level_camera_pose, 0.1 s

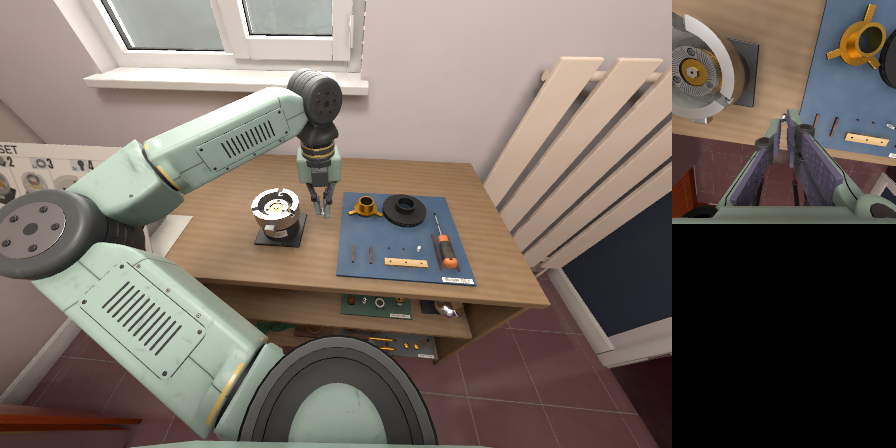R -34 377 393, 0 100 0, 100 0 9, 7. Base. Camera 521, 0 74 67, 100 0 0
R492594348500600500600500509007 B500500500

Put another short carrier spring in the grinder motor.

R479592350500600500600500509000
